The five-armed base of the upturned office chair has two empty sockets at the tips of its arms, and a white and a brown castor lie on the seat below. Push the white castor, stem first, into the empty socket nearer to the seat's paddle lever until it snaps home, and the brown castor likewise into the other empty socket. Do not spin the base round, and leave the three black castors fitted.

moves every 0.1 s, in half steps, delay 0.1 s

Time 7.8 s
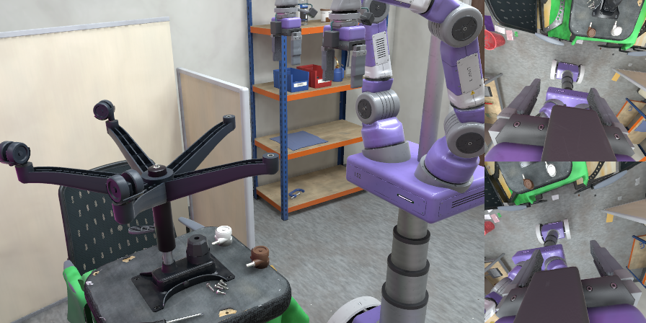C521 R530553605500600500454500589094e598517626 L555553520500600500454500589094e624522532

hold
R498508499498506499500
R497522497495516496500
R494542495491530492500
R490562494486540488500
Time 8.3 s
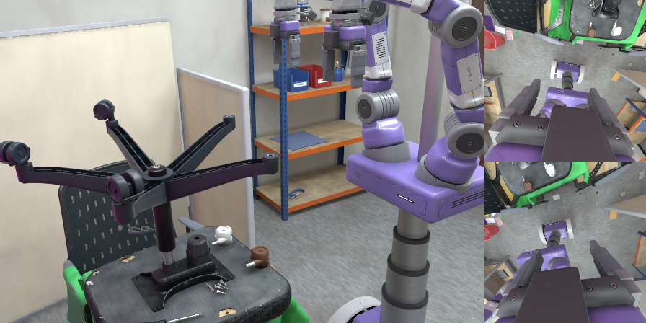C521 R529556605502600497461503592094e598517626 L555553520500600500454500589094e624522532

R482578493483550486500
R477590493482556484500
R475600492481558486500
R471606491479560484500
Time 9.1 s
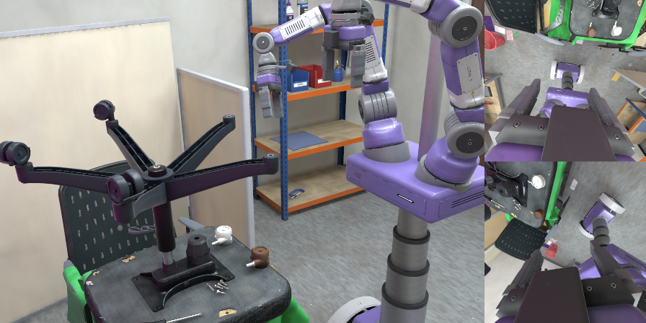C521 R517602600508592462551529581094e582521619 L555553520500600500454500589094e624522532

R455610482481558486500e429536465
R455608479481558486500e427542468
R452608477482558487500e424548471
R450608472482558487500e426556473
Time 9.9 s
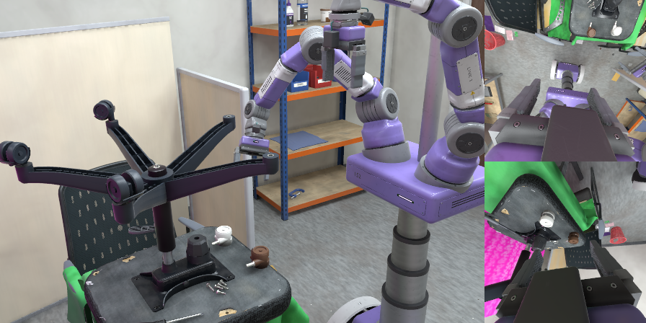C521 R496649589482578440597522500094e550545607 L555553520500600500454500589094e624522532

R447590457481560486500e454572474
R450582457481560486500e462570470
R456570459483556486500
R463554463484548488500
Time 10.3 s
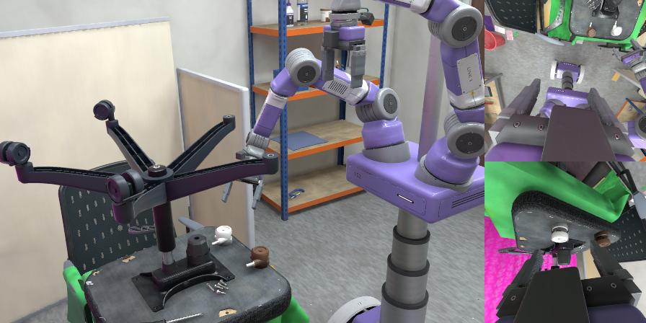C521 R485668581464573441589508455094e541560602 L555553520500600500454500589094e624522532

R474536472488536492500
R483520483491524495500
R492510488494512498500
R497504495
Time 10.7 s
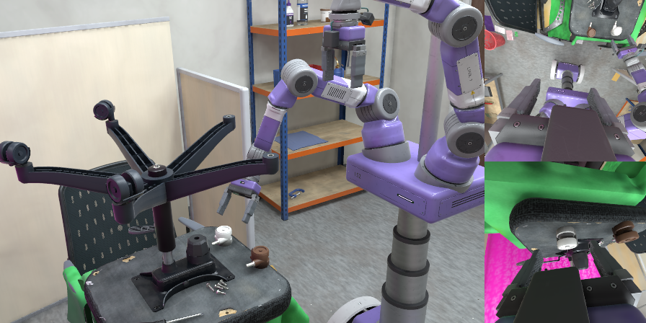C521 R481673577457571444579499438094e539565600 L555553520500600500454500589094e624522532

hold
R498498499502500501500
hold
R500500497500500500500
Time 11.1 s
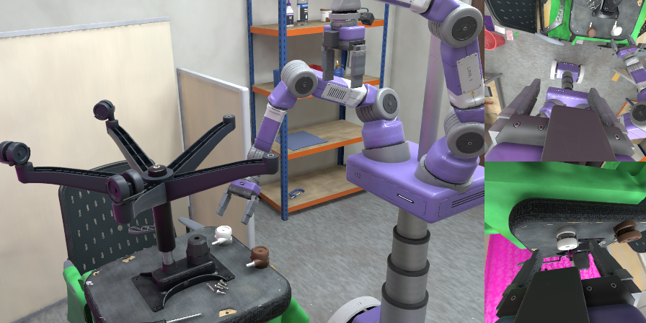C521 R481673576456571445579500438094e539565600 L555553520500600500454500589094e624522532

R495508490500498500500
R487518478500492500500
R479530469500490500500
R476540463500490500500
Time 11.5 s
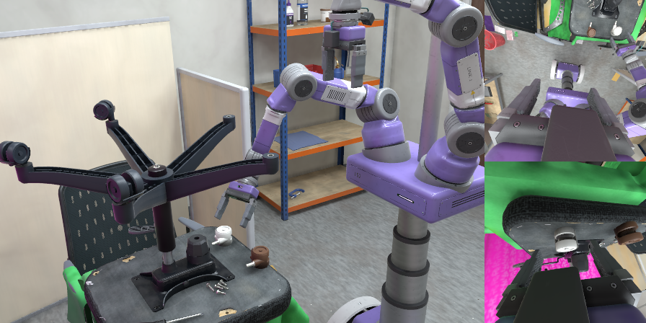C521 R478677572459571442581500442094e538570599 L555553520500600500454500589094e624522532

R478540465
R482532471500498500477
R489520482
R492512491
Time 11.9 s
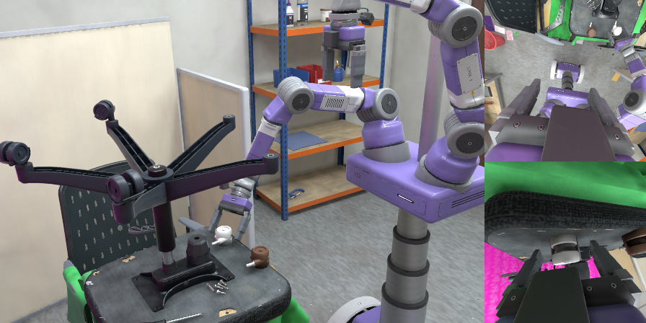C521 R474684566461571441583500444093e536577597 L555553520500600500454500589094e624522532

hold
R498502499
R501500498500500500460
R501500498500500500460
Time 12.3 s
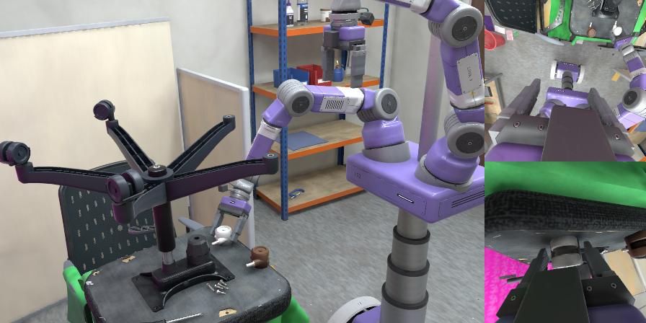C521 R473685565461571441583500444057e535579597 L555553520500600500454500589094e624522532

R500500500500500500460
R500500500500500500490
R500500500500500500490
R500500500500500500490
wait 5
R497476497e508482494
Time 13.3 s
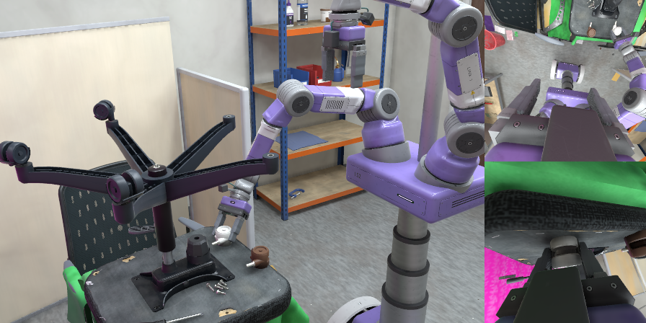C521 R473685565461571441583500444055e535579597 L555553520500600500454500589094e624522532

R494452492e512464495
R494440489e514454499
R494446492e513460500
R495468496
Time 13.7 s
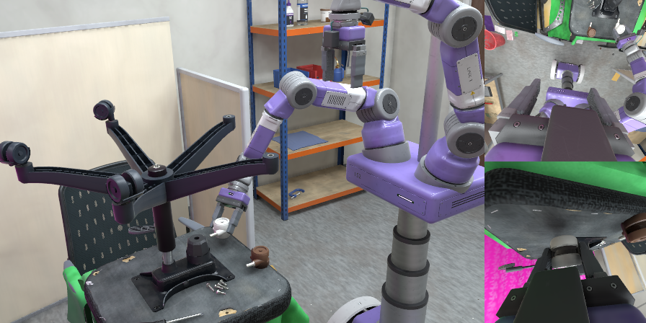C521 R472674564460571441583500444055e538571596 L555553520500600500454500589094e624522532

R498488499
hold
hold
R513490506507492504500
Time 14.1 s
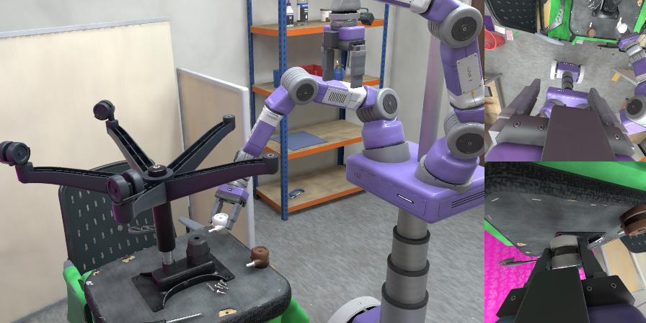C521 R472672563461571441583500444055e539570596 L555553520500600500454500589094e624522532

R529476515515482507500
R547458525524474512500
R563444534529468515500
R576432537534462516500
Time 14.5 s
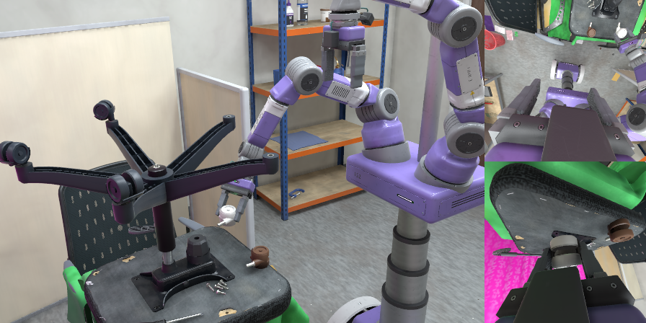C521 R482664568464577447591515461055e545557595 L555553520500600500454500589094e623522532

R582422539538460517500e577402500
R582416537538460517500e587402506
R579412534537460516500e594406520
R575408533537460516500e604414527
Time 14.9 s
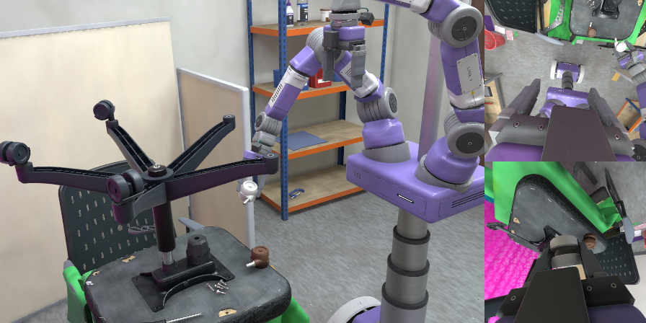C521 R497648575468585458594532492055e558541596 L555553520500600500454500589094e624522532

R572406530535462517500e615426523
R566402525535462517500e621438520
R557400520538460517500e622452518
R547396516538460517500
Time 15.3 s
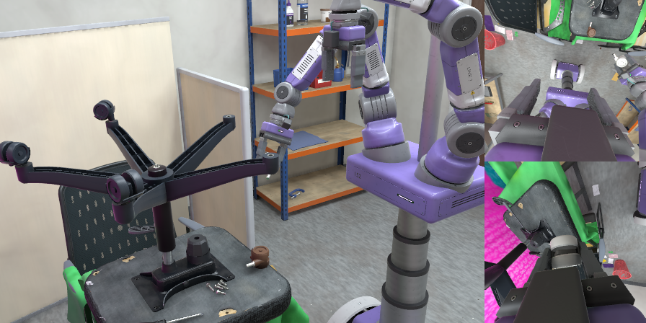C521 R514624581467591474585541534055e589522603 L555553520500600500454500589094e623522532

R538392514540460518500
R528386508541458520500
R516384503543456521500
R500386497544454522500
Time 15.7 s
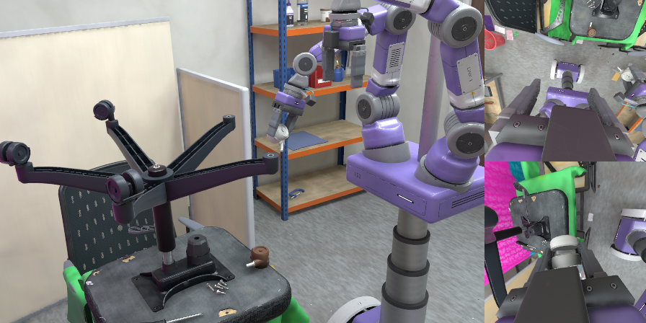C521 R521600583460591489562536570055e614521598 L555553520500600500454500589094e623522532

R484390491544454522500
R469400487544454522500
R455410482544454522500
R440424480543454521500
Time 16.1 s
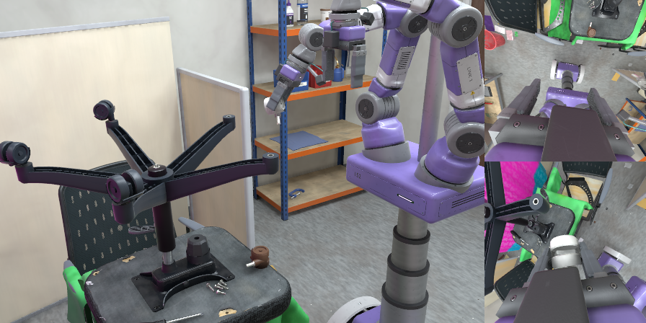C521 R515578581447585503528515595055e619522595 L555553520500600500454500589094e624522532

R428438480543454521500
R416456481541452523500
R409474482541454523500
R415490488535460520500
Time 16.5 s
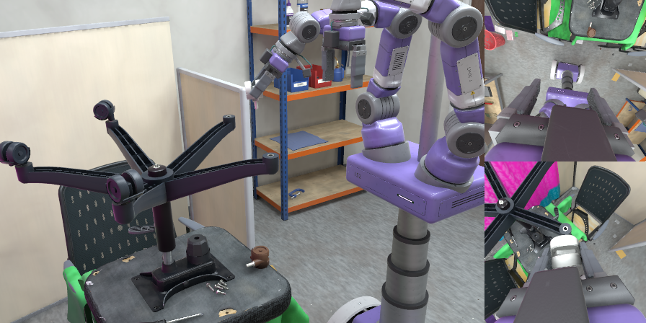C521 R500569577435575507497488599055e612522594 L555553520500600500454500589094e624522532

R427504493528466516500
R450510497519476511500
R470508501512486508500
R486504501
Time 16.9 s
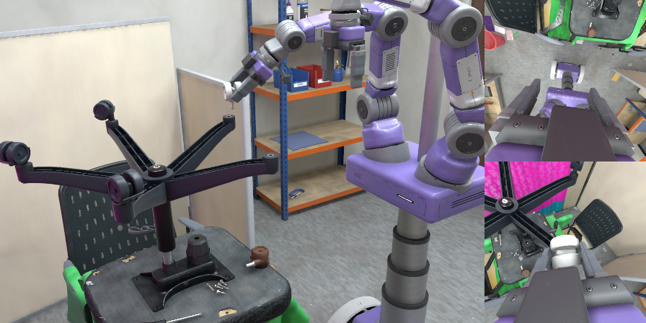C521 R485570576426567506477466591055e601523593 L555553520500600500454500589094e624522532

R496502499502498501500
R498502499
hold
R500500500
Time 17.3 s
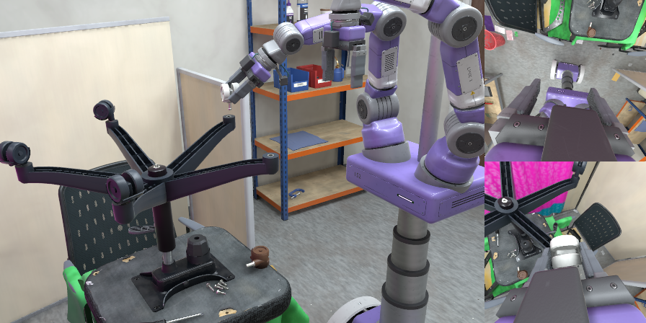C521 R484570576425566506476465591055e600523593 L555553520500600500454500589094e624522532

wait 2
R496512499
R493524499502500501500
R496524499
R498516499
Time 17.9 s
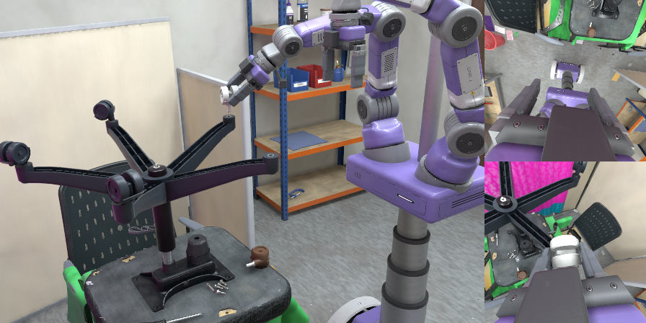C521 R483573576425566506476465590055e599524591 L555553520500600500454500589094e624522532

R500508500
R499504502
R500506500
R500508500
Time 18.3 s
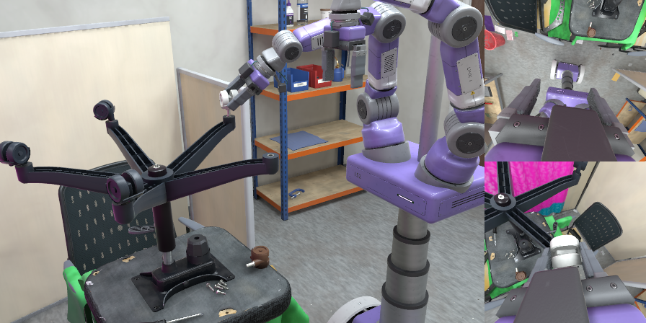C521 R483575576425566506476465590055e599525590 L555553520500600500454500589094e624522532

R501506498
hold
hold
hold
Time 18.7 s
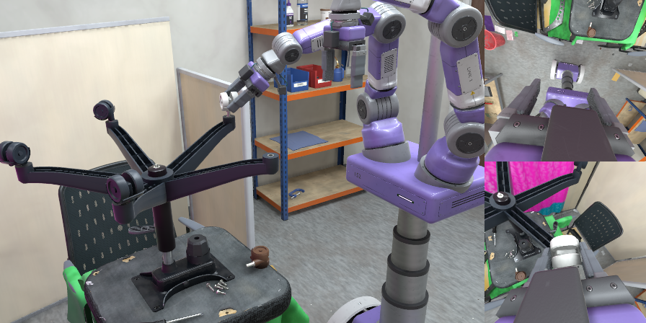C521 R483576576425566506476465590055e599525590 L555553520500600500454500589094e624522532

R500510500
R500520500
R499524502
R497522500
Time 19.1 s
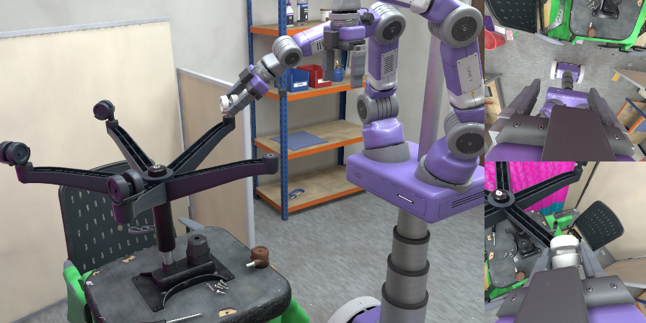C521 R483580576425566506476465590055e599525589 L555553520500600500454500589094e624522532

R494522500
R493530499
R491530498
hold
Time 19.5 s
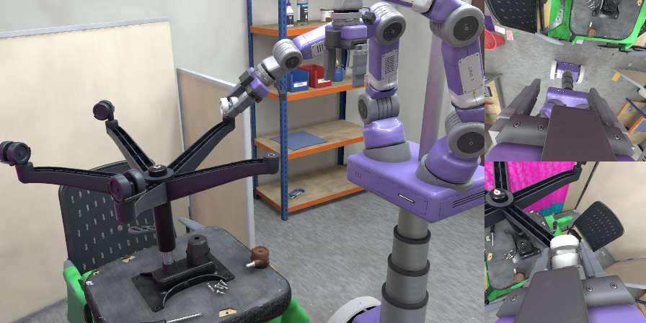C521 R483581577424565506477464591055e598526588 L556553520500600500454500589094e624522532

R497518495501498496500
R501506496
R501498496
R501494498
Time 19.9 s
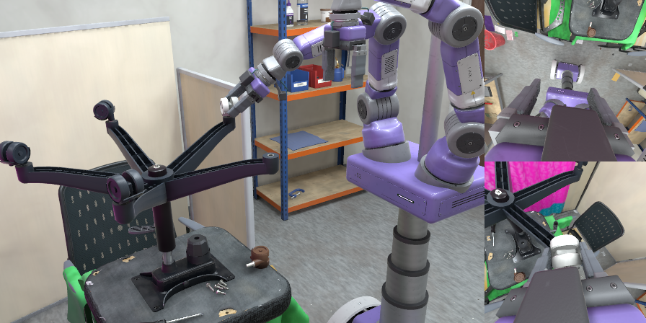C521 R483580576424565506477464590055e599525589 L555553520500600500454500589094e624522532

R503494500
hold
R504494501
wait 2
R502498501
R502502501500500497518
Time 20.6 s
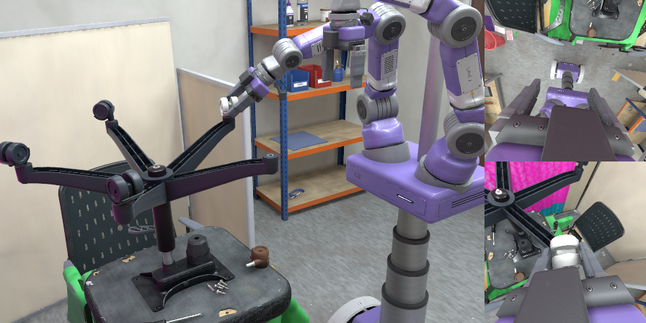C521 R483580576424565506476464590055e599525589 L555553520500600500454500589094e623522532

hold
hold
hold
hold
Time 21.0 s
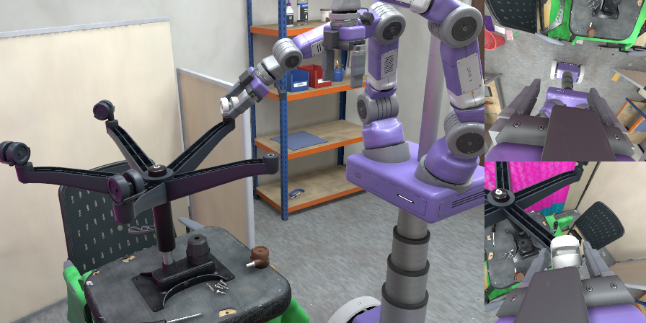C521 R483580576425565505476465590073e599525589 L555553520500600500454500589094e624522532

hold
hold
hold
R511490499500500500521 L499514502497510497500
R527476499 L496532502492522493500
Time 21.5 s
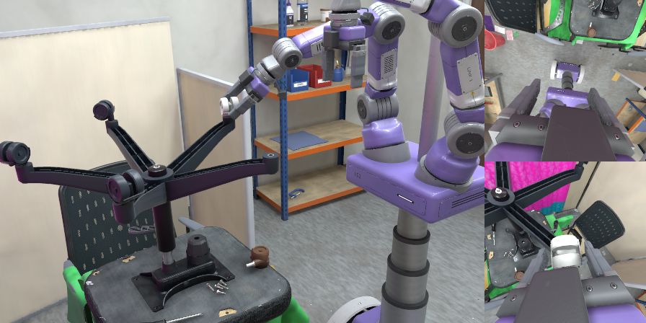C521 R483580576425566506476465590073e599525590 L555553520500600500454500589094e624522532

R550458501 L492550506488536490500
R563446507 L488566511485546490500
R560448531 L483584517482554487500
R551458557e556486543 L477594520481560486500
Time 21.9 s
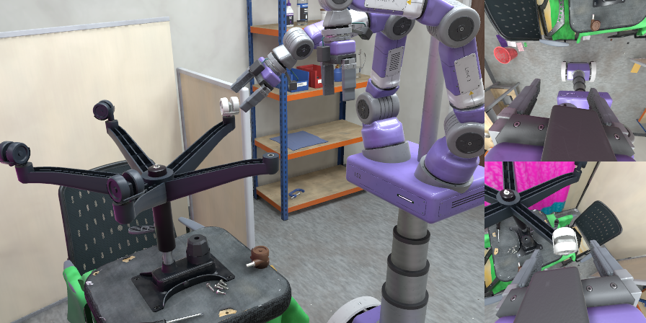C521 R495570577425566505475465590094e612521596 L553566522506599489483512598094e622522534

R531476580501502498500e540486548 L472602526479562484500
R515490592 L469606529479562484500
R506498597 L465608531479562484500
R504500593 L464610532481560486500
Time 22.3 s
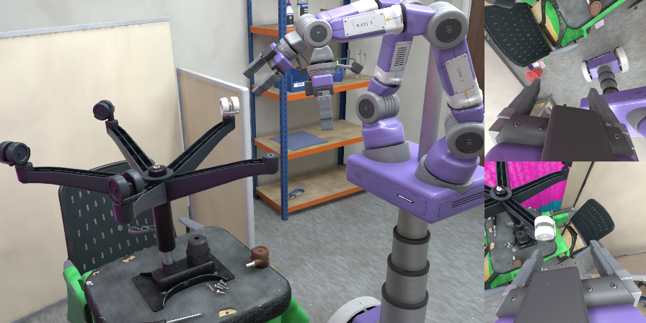C521 R501565595425566506476465590094e618518608 L547589528508595469531527591094e614524539

R504500575 L463610534481560486500
R504500554 L463610534481560486500
R501502527 L460610534481558486500
R499500507 L458610533481558486500
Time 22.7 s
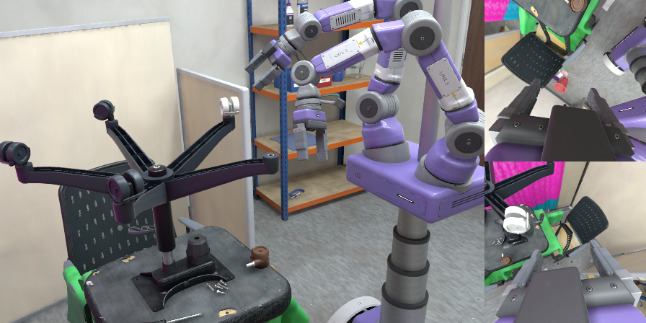C521 R502566609425566506476465590094e620517615 L538613535501588453571533562094e602531547

R499500502 L454610532481560486500
L454608532481562486500
L454604529481562486500
L453602523481562486500
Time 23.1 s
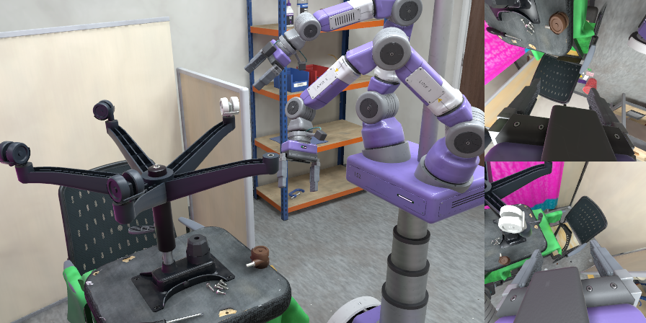C521 R502566610425566506476465590094e620517615 L529638542486581443594529518094e589543557

L452598516481562486500
L453592512481562486500
L452584506481562486500
L454576498479560487500
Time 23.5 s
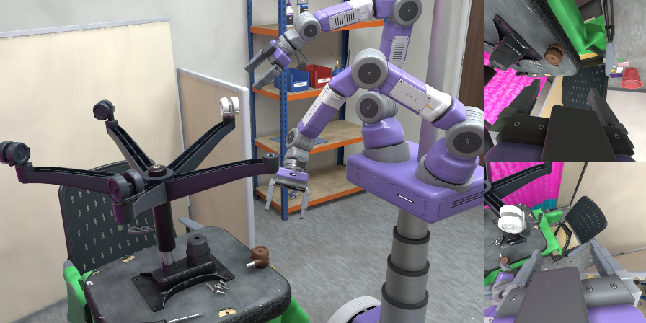C521 R502566610425566506476464590094e620517615 L519659546468575442594516469094e580558565

L458562490482554490500
L465546486487544491500
L475528486490532494500
L485516490493520496500
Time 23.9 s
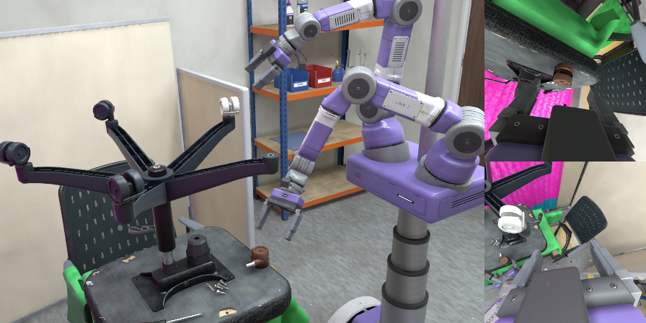C521 R502566610425566506476464590094e620517615 L512671545454572447578503437094e577566567

hold
L497500497500502500500
hold
hold
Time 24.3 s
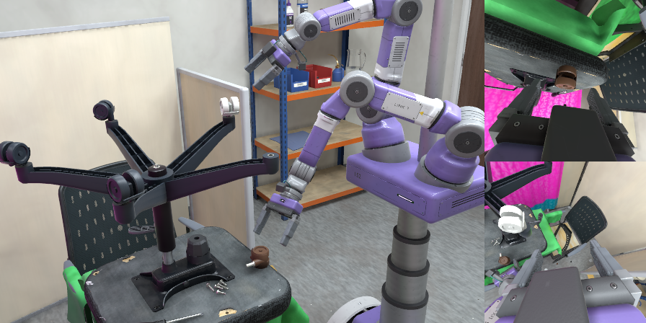C521 R502566610425566506476464590094e620517615 L510673544451571449571500430094e576567567

hold
hold
L491514487500498500500
L481528473500496500500
L475540465500494500500
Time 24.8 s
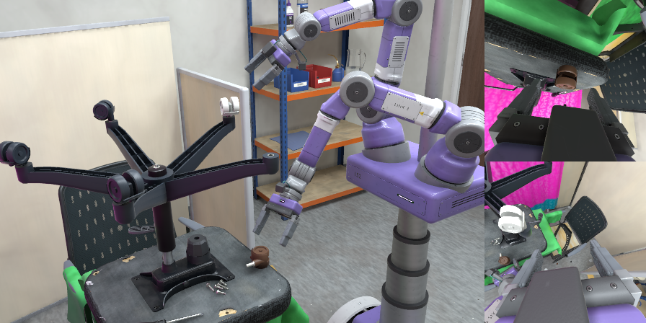C521 R502566610425566506476465590094e620517615 L508676542451571449572500431094e575571566

L472544465
L475538471
L481528479500500500477
L488518487
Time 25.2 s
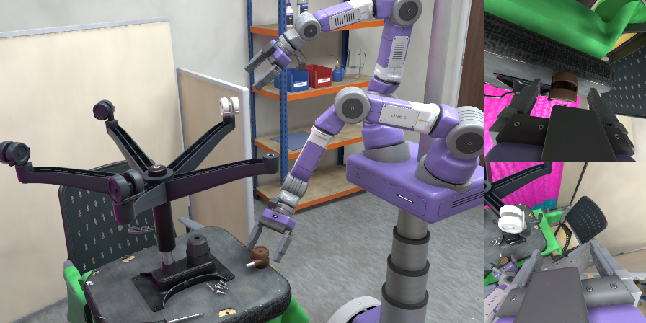C521 R502566610425566506476464590094e620517615 L503683535453571448574500433094e572579563

L492510493
hold
hold
L500500500500500500460
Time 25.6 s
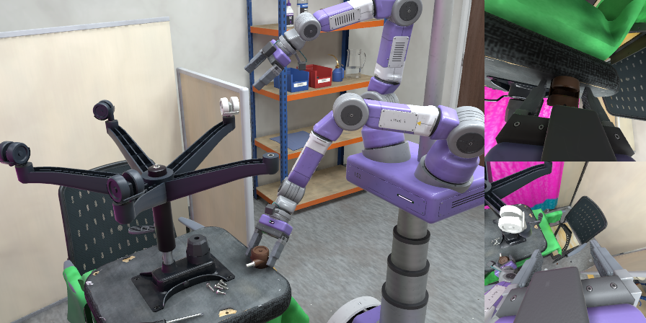C521 R502566610425566506476464590094e620517615 L501686534453571448574500433071e571582561

L500500500500500500460
L500500500500500500460
L500500500500500500490
L500500500500500500490
L500500500500500500490
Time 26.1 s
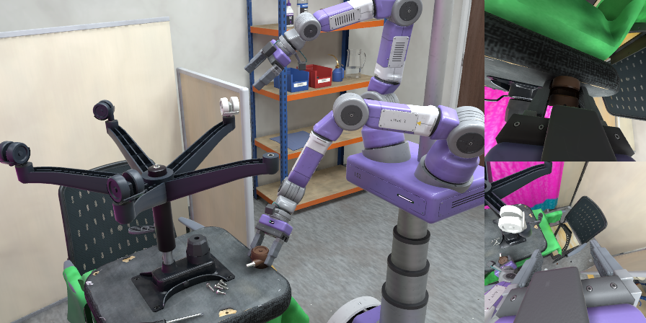C521 R502566610425566506476464590094e620517615 L501686534453571448574500433055e571582561

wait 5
L491476498
L483452496
L478442494
L480446493
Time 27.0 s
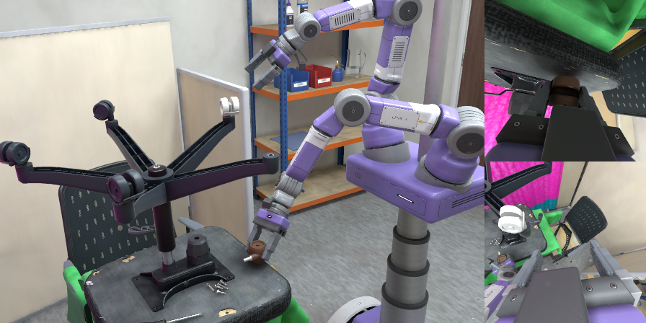C521 R502566610425566506476464590094e620517615 L498678533453571448574500433055e572577559

L485466495
hold
hold
hold
L503488505506492505500
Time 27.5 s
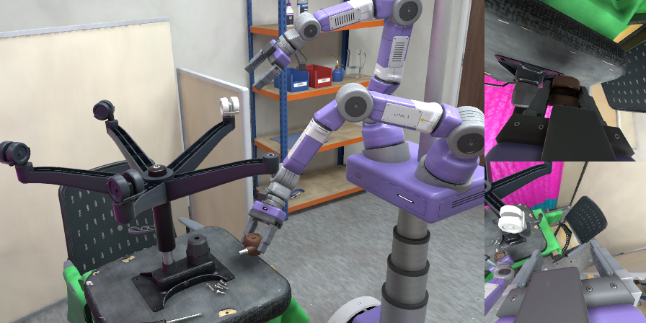C521 R502566610425566506476464590094e620517615 L496674532453571448574500433055e572575558

L506476511515482510500
L513458516525472514500
L518444516532464518500
L527428515538458520500
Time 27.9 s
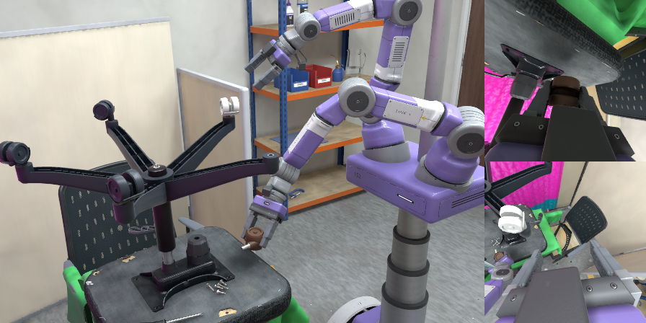C521 R502566610425566506476465590094e620517615 L498667535455574451583515447055e575565555

L533416510541452523500
L540404503543450521500
L545398497543452521500
L547392488543452524500
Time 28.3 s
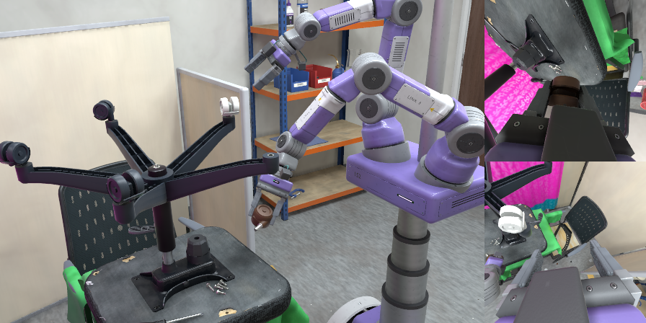C521 R502566610425566506476465590094e620517615 L506648536458582460591540487055e586546547

L548388481543450524500
L546386474543452521500
L544388467543452521500
L542388460541452523500
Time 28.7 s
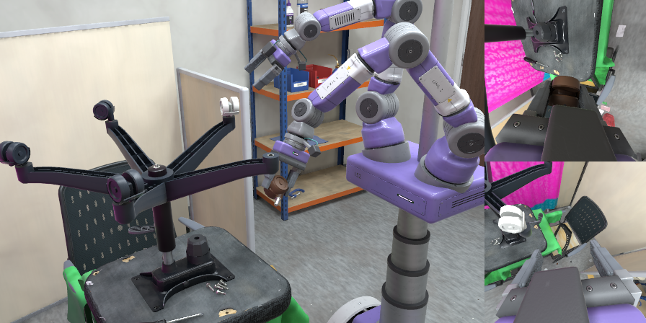C521 R502566610425566506476465590094e620517615 L516623532456585472579552534055e606530535

L541388456541452523500
L538390450543452521500
L533392444543452521500
L525396440543452524500
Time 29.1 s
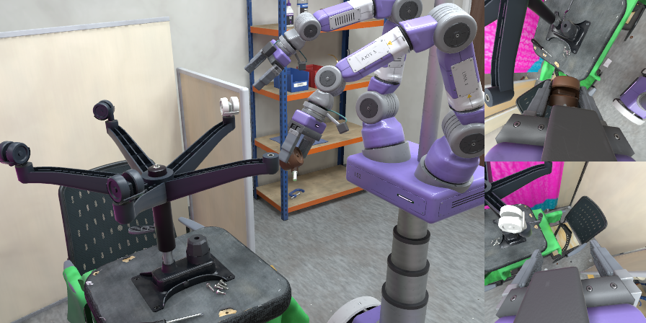C521 R502566610425566506476465590094e620517615 L525599522450585483550545574055e626523526

L517402438543452524500
L508412436543452524500
L500422436543452524500
L487436439541452523500
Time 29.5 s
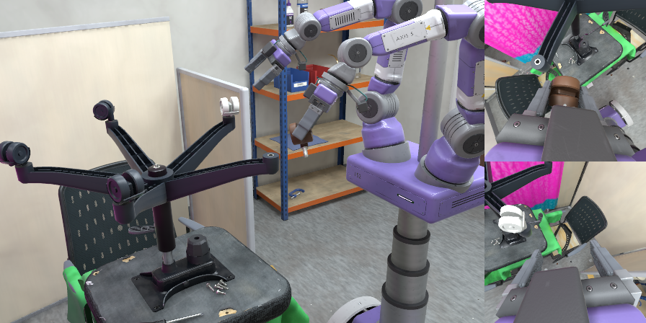C521 R502566610425566506476465590094e620517615 L528580510442581489517525595055e636521522

L474450441541452523500
L461468445543452524500
L450482451540452524500
L448496463533458520500
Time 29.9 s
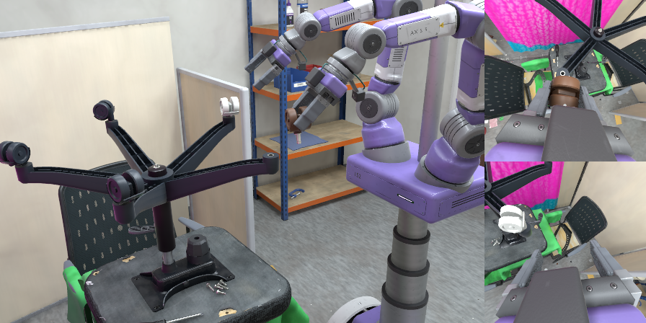C521 R502566610425566506476464590094e620517615 L521569496431572491474487596055e633523520

L452506477528468516500
L465510488519478511500
L477508493510488506500
L489504498505494504500
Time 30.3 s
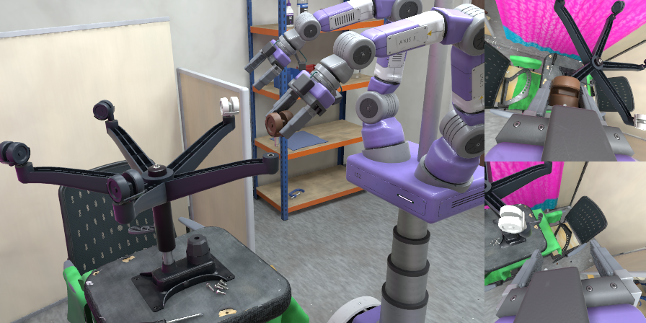C521 R502566610425566506476464590094e620517615 L512570491426567488457467584055e626525519

hold
hold
L500500500
hold
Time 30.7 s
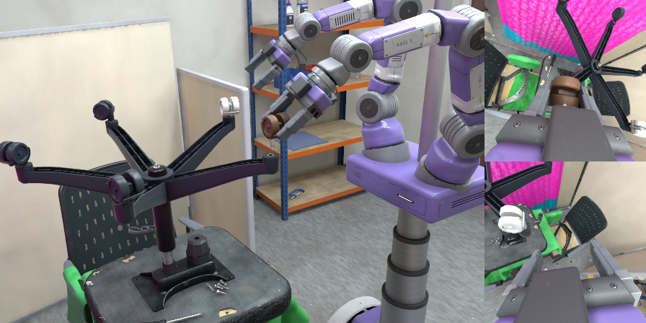C521 R502566610425566506476464590094e620517615 L511570491426566488456465582055e626525519

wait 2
L496510499
L493520496498500499500
L493522496
L497516497
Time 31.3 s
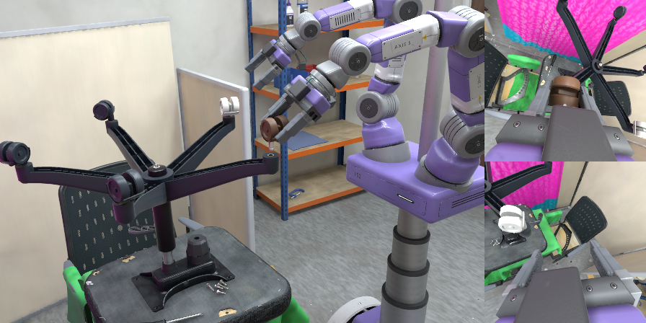C521 R502566610425566506476464590094e620517615 L509573490426566488456466583055e624526519

L500508500
L500504500
L500508500
L500510500
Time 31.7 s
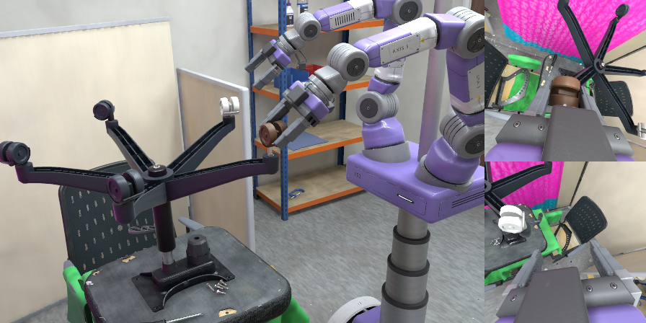C521 R502566610425566506476464590094e620517615 L509575490426566488456466583055e624526519

L500512500
hold
hold
L497494500498500496500
